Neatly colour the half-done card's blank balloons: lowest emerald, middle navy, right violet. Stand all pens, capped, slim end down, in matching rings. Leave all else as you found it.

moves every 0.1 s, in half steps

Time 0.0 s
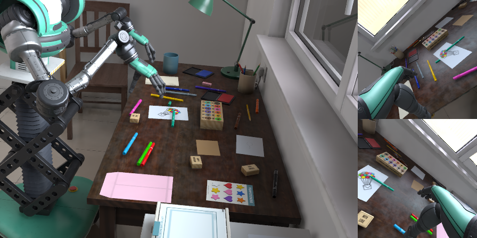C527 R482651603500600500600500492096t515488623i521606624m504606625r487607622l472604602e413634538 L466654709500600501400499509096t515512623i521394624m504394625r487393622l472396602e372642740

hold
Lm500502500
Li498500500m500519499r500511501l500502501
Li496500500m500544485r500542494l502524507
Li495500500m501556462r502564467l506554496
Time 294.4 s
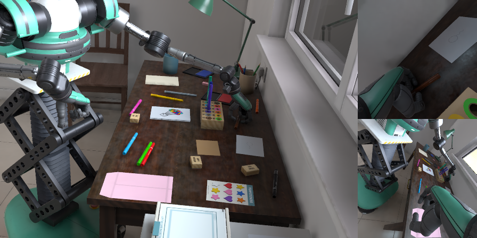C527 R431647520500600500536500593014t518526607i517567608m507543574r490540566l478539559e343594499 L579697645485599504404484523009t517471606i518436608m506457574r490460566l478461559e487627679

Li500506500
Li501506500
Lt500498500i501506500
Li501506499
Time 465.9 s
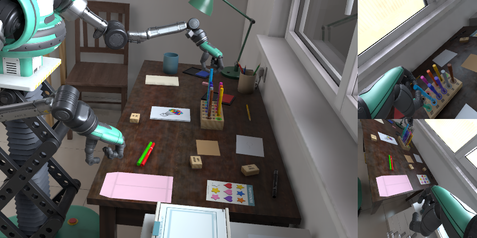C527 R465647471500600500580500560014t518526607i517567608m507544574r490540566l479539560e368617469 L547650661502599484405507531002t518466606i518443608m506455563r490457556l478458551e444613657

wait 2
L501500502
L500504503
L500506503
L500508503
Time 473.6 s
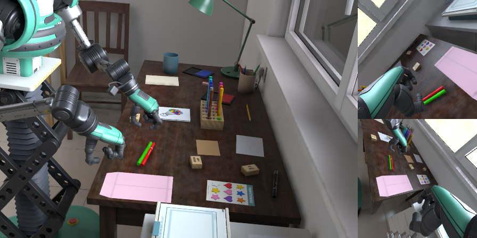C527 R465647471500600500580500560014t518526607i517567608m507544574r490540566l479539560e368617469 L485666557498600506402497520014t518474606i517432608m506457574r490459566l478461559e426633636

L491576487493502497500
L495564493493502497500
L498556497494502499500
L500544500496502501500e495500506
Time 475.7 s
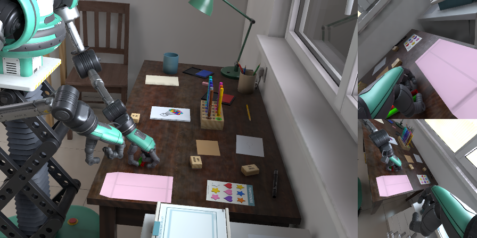C527 R465647471500600500580500560014t518526607i517567608m507544574r490540566l479539560e368617469 L484697545500600500402500518014t518474606i517432608m506457574r490459566l478461559e422635625

L503500522
L505500521
L503500515
hold
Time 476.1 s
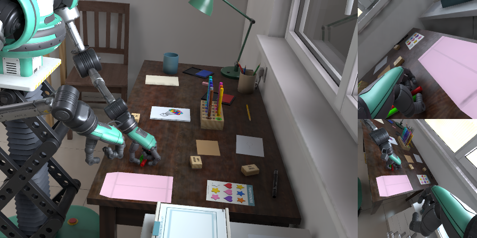C527 R465647471500600500580500560014t518526607i517567608m507544574r490540566l479539560e368617469 L485697549500600499402500518014t518474606i517432608m506457574r490459566l478461559e422636629

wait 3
L500500500
L500502500
hold
L500502500
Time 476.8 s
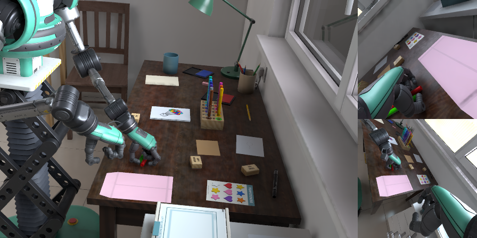C527 R465647471500600500580500560014t518526607i517567608m507544574r490540566l479539560e368617469 L485698549500600500402500518014t518474606i517432608m506457574r490459566l478461559e422636629

L500502500
L500502500
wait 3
L500500500
L500502500
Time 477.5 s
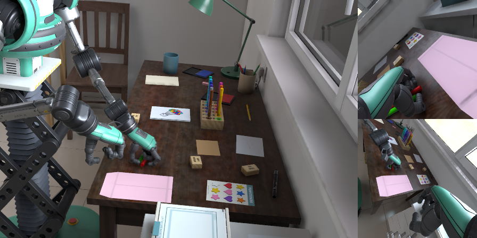C527 R465647471500600500580500560014t518526607i517567608m507544574r490540566l479539560e368617469 L485698549500600500402500518014t518474606i517432608m506457574r490459566l478461559e422636629

hold
L500502500
hold
hold
Li499500500
hold
Lt499500501
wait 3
L500500500t500498500i500503500
Lt501495500i501505500
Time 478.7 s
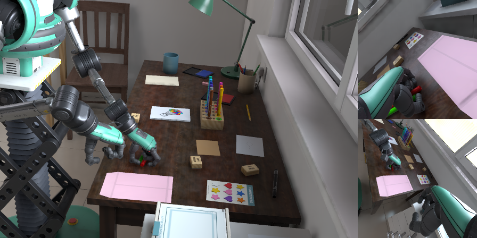C527 R464647471500600500580500560014t518526607i517567608m507544574r490540566l479539560e368617469 L485698549500600500402500518012t517473606i517434608m506457574r490459566l478461559e422636628

hold
Li501505500
Li500505500
Lt500499500i500505500
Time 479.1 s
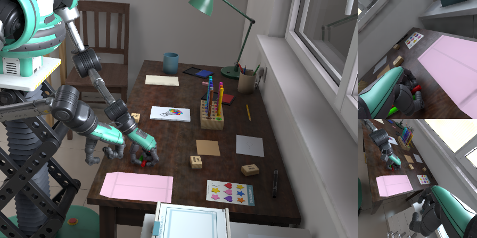C527 R465647471500600500580500560014t518526607i517567608m507544574r490540566l479539560e368617469 L485698549500600499402500518005t518468606i518440608m506457574r490459566l478461559e422636628

Lt500498500i500505500
Lt500497500i501505500
Lt500501500i500501500
Lm500500499r500500499
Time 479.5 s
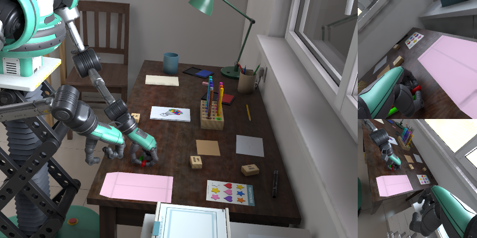C527 R465647471500600500580500560014t518526607i517567608m507544574r490540566l479539560e368617469 L485698549500600499402500518003t518468607i519443608m506457574r490459566l478461559e422636628

Lt500501499i500499499l501500499
Lm500500498
Lt500498500i500501500r500500499
Lt500499500
hold
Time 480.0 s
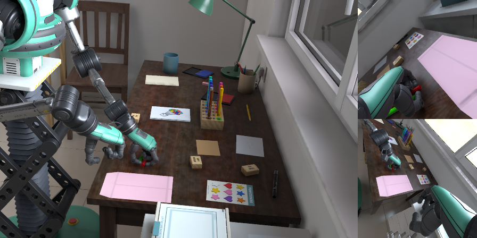C527 R465647471500600500580500560014t518526607i517567608m507544574r490540566l479539560e368617469 L485698549500600499402500518003t518468606i518442608m506457572r490459565l479461558e422636628

L500496503503500500500
L500480503507498500500
L501456504510498497500
L501434509515498497500
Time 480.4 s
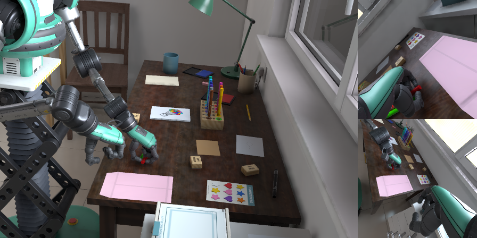C527 R465647471500600500580500560014t518526607i517567608m507544574r490540566l479539560e368617469 L485694550500600504401500517003t518468606i518442608m506457572r490459565l479461558e422636628

L503422518518498497500
L505420528519500496500
L507422537519500496500e523488515
L506424540519500496500
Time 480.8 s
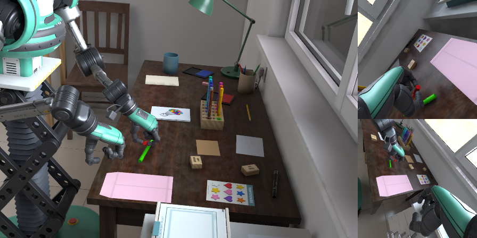C527 R465647471500600500580500560014t518526607i517567608m507544574r490540566l479539560e368617469 L486681554503599514401500517003t518468606i518442608m506457572r490459565l479461558e425634630

L506424535518500497500
L503422522519498499500
L503418508520498498500
L500428497518500497500
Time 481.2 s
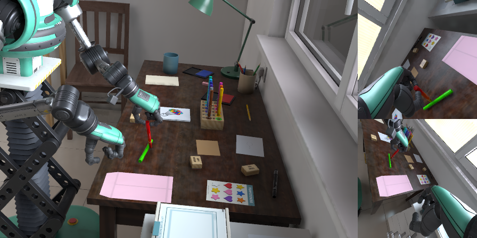C527 R465647472500600500580500560014t518526607i517567608m507544574r490540566l479539560e368617469 L487663561504596528401500516003t518468606i518442608m506457572r490459565l479461558e430631629

L500448497513500498500
L500474500
L498490501
L498498501502500499500
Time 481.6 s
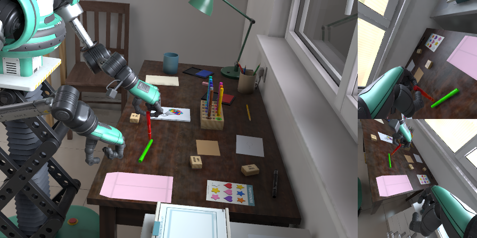C527 R465647471500600500580500560014t518526607i517567608m507544574r490540566l479539560e368617469 L487655561505594534401499517003t518468606i518442608m506457572r490459565l479461558e433630626

hold
hold
hold
hold
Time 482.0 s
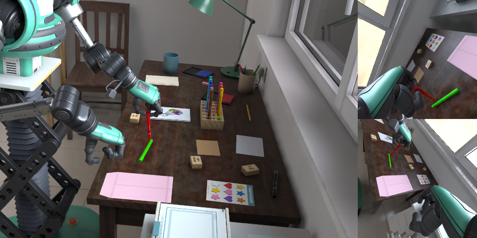C527 R465647471500600500580500560014t518526607i517567608m507544574r490540566l479539560e368617469 L487655561506594534401500517003t518468606i518442608m506457572r490459565l479461558e433630626

hold
hold
hold
hold
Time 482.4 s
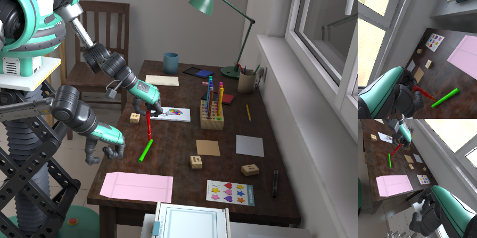C527 R465647471500600500580500560014t518526607i517567608m507544574r490540566l479539560e368617469 L487655561506594534401500517003t518468606i518442608m506457572r490459565l479461558e433630626

hold
L501484502t500497499i501503498
L503468500t500494498i501506497m500500498r500500498l500499498e515490497
L517446496499496498500t501491496i502509495m500500497r500500497l500500497e526482484
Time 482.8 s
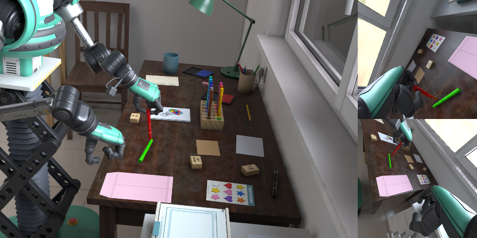C527 R465647471500600500580500560014t518526607i517567608m507544574r490540566l479539560e368617469 L487653561506594534401500517002t517467606i519443608m506457572r490459564l479461558e434629626

L531430492498490497500m500500497e532474472
L546414496497486495500t501491496i502510495m500500497r500500497l500500498
L555410505497484495500m500500497r500500497l501499498e550452477
L563410519497484495500m500500497l501499498e556444492
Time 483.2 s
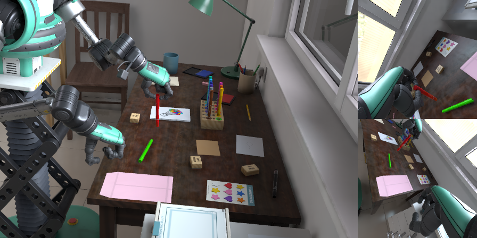C527 R465647471500600500580500560014t518526607i517567608m507544574r490540566l479539560e368617469 L496637560505594533400503508001t518466606i520443608m507457568r490459560l479460555e442622621

L569412532497484495500m500500497r500500497l500499498e552446500
L571418545497484495500e539454507
L570424556495484496500m500499497r499499498l500499498
L568430564494484495500
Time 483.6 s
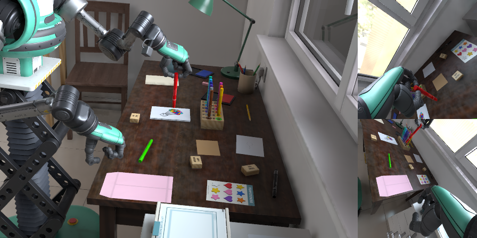C527 R465647471500600500580500560014t518526607i517567608m507544574r490540566l479539560e368617469 L510620569504595531400506497001t518466606i520443608m507456565r490459558l479459553e451612622

L568438572494486495500
L569446579494486495500m500499499r500499499l500499499
L568454584495486496500
L566460588493486497500
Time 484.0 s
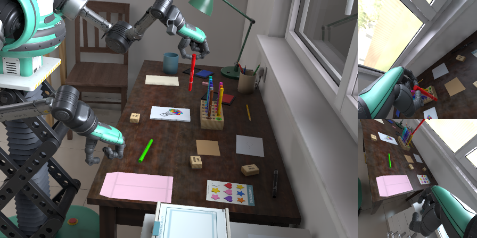C527 R465647471500600500580500560014t518526607i517567608m507544574r490540566l479539560e368617469 L524609584504596527401508486002t518466606i520443608m507455563r490458557l478458551e455606627

L563466592492488496500e518472553
L560474597492488496500e520464572
L558480601492486496500e513468570
L554486604490488497500e503478556
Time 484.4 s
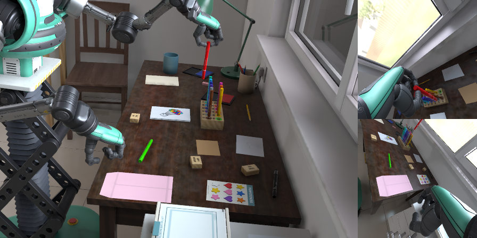C527 R465647471500600500580500560014t518526607i517567608m507544574r490540566l479539560e368617469 L534604601504597523403509478002t518466606i520443608m507455563r490458556l478458551e458600640

L553492605490488497500
L551498606490488497500
L548504606489488498500
L545512608488490497500
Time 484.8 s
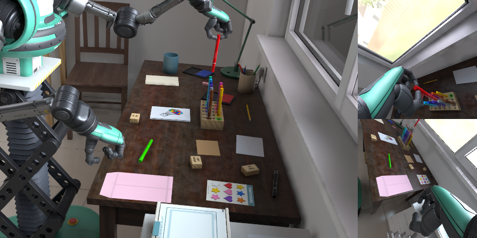C527 R465647471500600500580500560014t518526607i517567608m507544574r490540566l479539560e368617469 L545603622504599516405509469002t518466606i520443608m507455563r490458556l478458551e458598648

L541520609488490497500
L536530609487490495500
L533536604487490495500
L526544595487490495500
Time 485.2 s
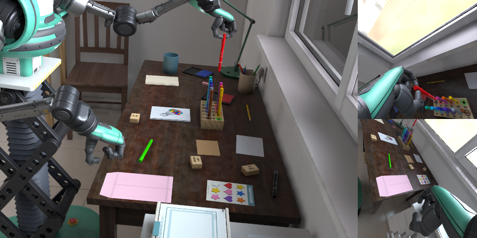C527 R465647471500600500580500560014t518526607i517567608m507544574r490540566l479539560e368617469 L554609647506600506408508460002t518466606i520443608m507455563r490458556l478458551e455598656

L519546582488492497500
L513542562490494497500
L507530544492496496500
L502516520
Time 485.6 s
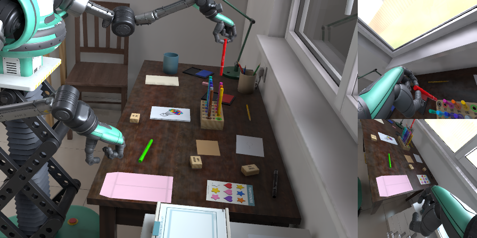C527 R465647472500600500580500560014t518526607i517567608m507544574r490540566l479539560e368617469 L556617660508600498411507456002t518466606i520443608m507455563r490458556l478458551e452600660

L500506507
hold
hold
hold
L499524498
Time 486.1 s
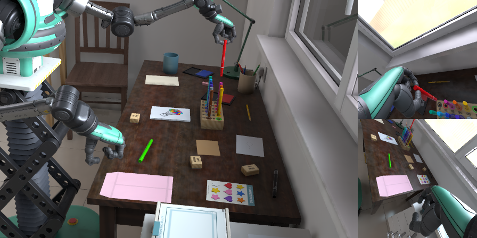C527 R465647471500600500580500560014t518526607i517567608m507544574r490540566l479539560e368617469 L556618661509600498411507455002t518466606i520443608m507455563r490458556l478458551e451601661

L497548500
L496570498
L499576498
L499584498t502491496i501510494r500499499
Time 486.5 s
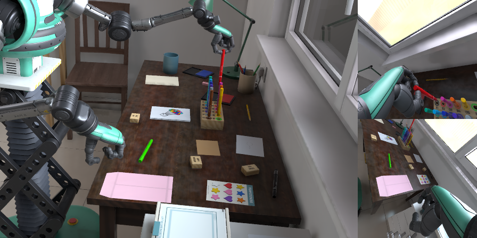C527 R465647471500600500580500560014t518526607i517567608m507544574r490540566l479539560e368617469 L556630661509600498411507455002t518466606i520443608m507455563r490458556l478458551e449606660

L500584500
L499574498
L499562498
L500546500e496508501
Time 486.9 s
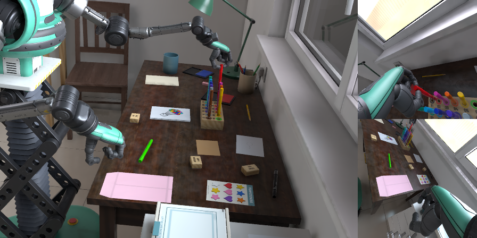C527 R465647471500600500580500560014t518526607i517567608m507544574r490540566l479539560e368617469 L556645661509600498411507455002t518466607i519443608m507455563r490457556l478458551e446610659

L500534500
L498516501
hold
hold
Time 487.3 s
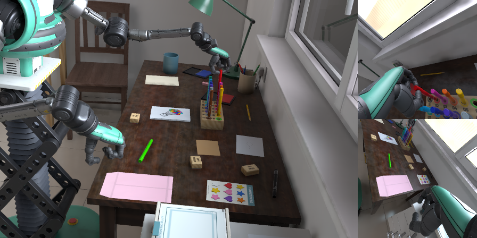C527 R465647471500600500580500560014t518526607i517567608m507544574r490540566l479539560e368617469 L556650661509600498411507455002t518466607i519443608m507455563r490457556l478458551e445611659

L500498500498500501500
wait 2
L500500500
hold
L500504500
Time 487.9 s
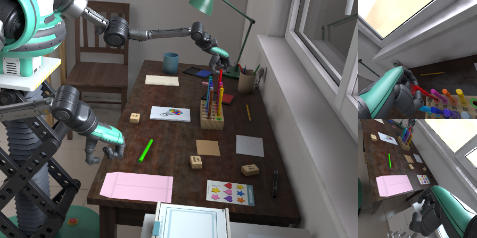C527 R465647471500600500580500560014t518526607i517567608m507544574r490540566l479539560e368617469 L556650661508600497411506455002t518466607i519443608m507455563r490457556l478458551e446611659

L502510499
L502512499
L500512500
L498512501
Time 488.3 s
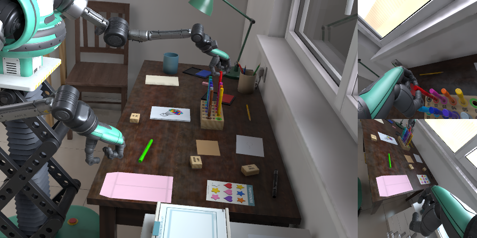C527 R465647471500600500580500560014t518526607i517567608m507544574r490540566l479539560e368617469 L556652661508600497411506455002t518466607i519443608m507455563r490457556l478458551e446611659

L498512501
L500510500
L500510500
L500512500
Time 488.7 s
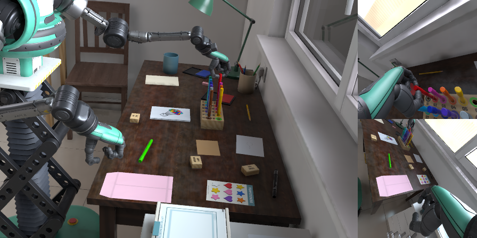C527 R465647471500600500580500560014t518526607i517567608m507544574r490540566l479539560e368617469 L556655661508600497411506455002t518466607i519443608m507455563r490457556l478458551e445612658

L501512502
L500512500
L500510500
L500510500
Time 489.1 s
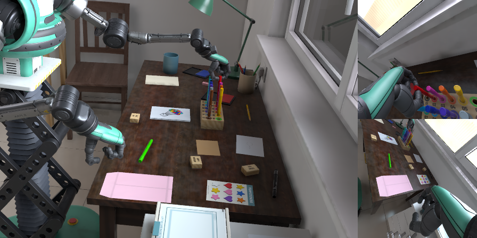C527 R465647471500600500580500560014t518526607i517567608m507544574r490540566l479539560e368617469 L556657661508600497411506455002t518466607i519443608m507455563r490457556l478458551e445612658

L500510500
L500510500
L500510500
L500508500
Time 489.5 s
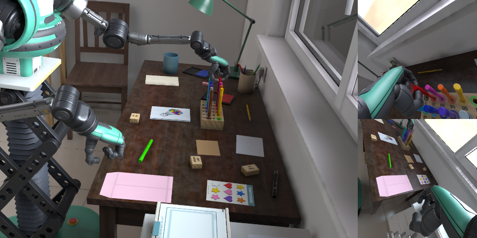C527 R465647471500600500580500560014t518526607i517567608m507544574r490540566l479539560e368617469 L556659661508600498411506455002t518466607i519443608m507455563r490457556l478458551e445612657

L500508500
hold
hold
hold
Lt501495498i501506497
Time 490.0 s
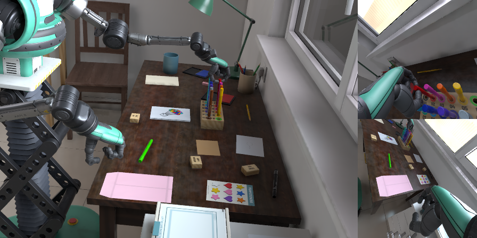C527 R465647471500600500580500560014t518526607i517567608m507544574r490540566l479539560e368617469 L556661661508600497411506455002t518466607i519443608m507455563r490457556l478458551e445613657

Lt500499500i500501500
Lt500501500i500499500
Lt500502500i500498500
Lt500503500i500498499
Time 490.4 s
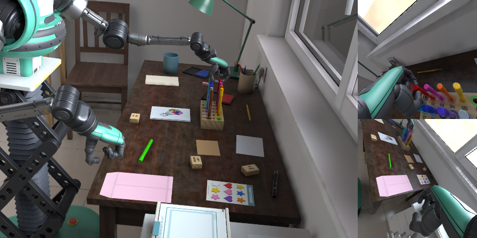C527 R465647471500600500580500560014t518526607i517567608m507544574r490540566l479539560e368617469 L556660661508600497411506455005t519468607i519441609m507455563r490457556l478458551e445613657

Lt500503500i500498500
Lt499505500i499494500m500501504r500501502l500501501
Lt499502500i499495500m500502507r500502506l501502505
Lt499500499m500502507r500501505l500502504
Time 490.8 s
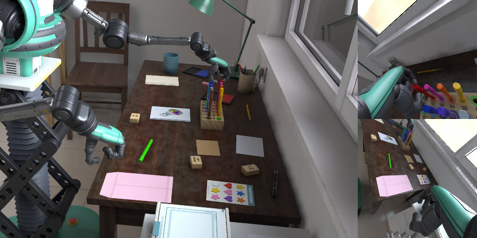C527 R465647471500600500580500560014t518526607i517567608m507544574r490540566l479539560e368617469 L556660661508600497411506455011t518472607i518436608m507457568r490459559l479460554e445613657

Lm500500506r500501503l500502506
Lt500499500m500500505r500500502l500501504
Lr500500502l501501504
Lr500500502
Lr500500502
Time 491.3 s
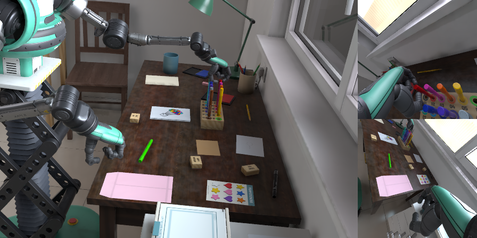C527 R465647471500600500580500560014t518526607i517567608m507544574r490540566l479539560e368617469 L556660661508600497411506455010t518471607i518436608m507457574r490459563l479461559e445613657

Lr500500502
L500492500r500500502
L500474500
L500456500r500501501
L498450501r500501501
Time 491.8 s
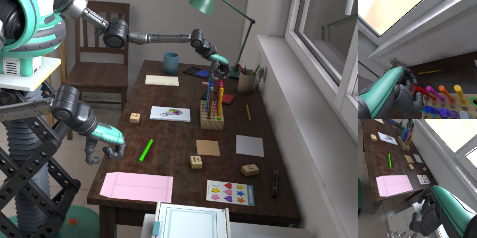C527 R465647471500600500580500560014t518526607i517567608m507544574r490540566l479539560e368617469 L556656661508600497411506455010t518471607i518436608m507457574r490459565l479461559e445612658

L491452491504506502500
L481454474509516506500
L465464451514522510500t499503500i499497500
L449480428514524510500
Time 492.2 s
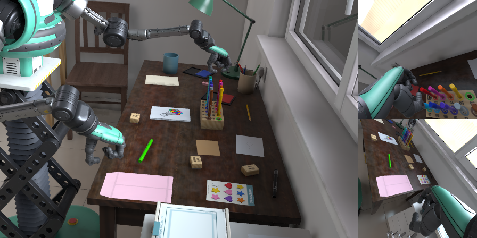C527 R465647472500600500580500560014t518526607i517567608m507544574r490540566l479539560e368617469 L552647656505600502407506463010t518471607i518435608m507457574r490460566l479461559e444612660

L436496413510522507500t500502500
L431508407507520507500e470528507
L429514408505518507500
L430518410503516505500
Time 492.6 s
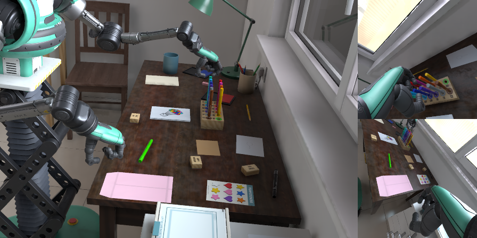C527 R464647471500600500580500560014t518526607i517567608m507544574r490540566l479539560e368617469 L541646640502600508403504476013t517473607i517433608m507457574r490460566l479461559e438618661

L432522408502514503500
L432524408502514503500
L432526408501514504500
L433526410501512504500
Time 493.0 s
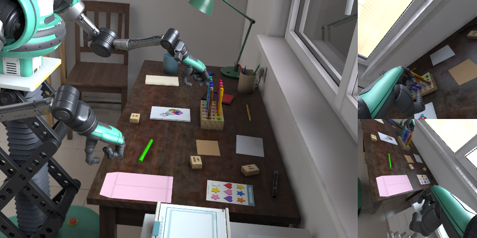C527 R465647471500600500580500560014t518526607i517567608m507544574r490540566l479539560e368617469 L526651620501599510401502487013t517473607i517433608m507457574r490460566l479461559e433624658

L434528412500512503500
L433530413501512502500
L433532413500512503500
L434532414500512503500e483518476
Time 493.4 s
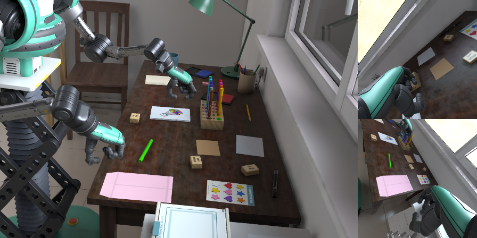C527 R465647471500600500580500560014t518526607i517567608m507544574r490540566l479539560e368617469 L512657602500599511400501496013t517473607i517433608m507457574r490460566l479461559e428629653

L437534415498512501500
L436536413498512501500
L434538414498512501500
L435540416497512502500
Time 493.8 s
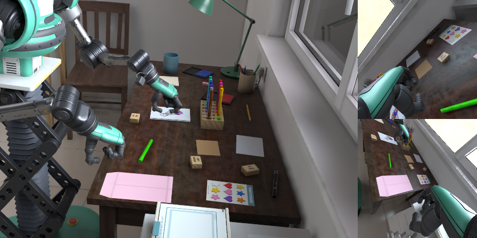C527 R465647471500600500580500560014t518526607i517567608m507544574r490540566l479539560e368617469 L499665584500599510400500504013t517473607i517433608m507457574r490460566l479461559e425633647

L436542418496514501500
L437546419496514501500
L440550423494514502500e479512473
L443556427491514501500e479510478
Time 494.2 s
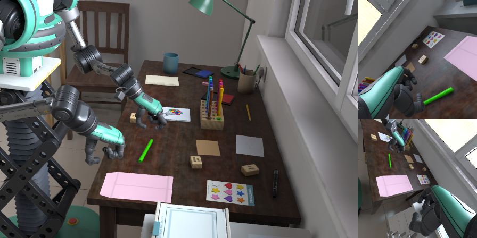C527 R464647471500600500580500560014t518526607i517567608m507544574r490540566l479539560e368617469 L487674567500600507401499513013t517473607i517433608m507457574r490460566l479461559e420636640

L455558441490514500500
L470554462490514500500
L484546482493512500500
L494534495496506501500
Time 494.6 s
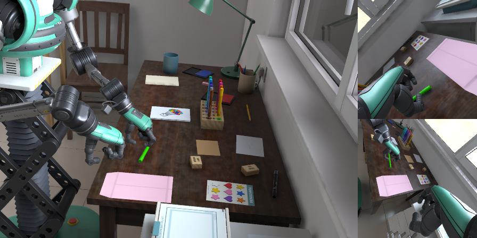C527 R464647471500600500580500560014t518526607i517567608m507544574r490540566l479539560e368617469 L480685558501600501403500522013t517473607i517433608m507457574r490460566l479461559e416637638

L497524500
hold
hold
hold
